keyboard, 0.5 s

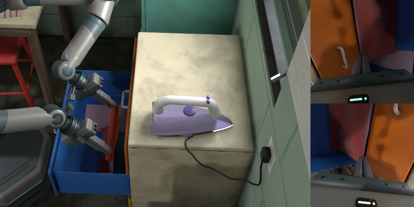R -161 1342 867, 64 76 -2, 76 -64 -2, 2. L -153 1341 1079, 66 75 -3, -75 66 2, 2. Camera 2200, 1 78 63, 100 -1 0

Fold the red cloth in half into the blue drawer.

R> d33 f68 s2 l4 x2 L> d32 f67 s1 l6 x1
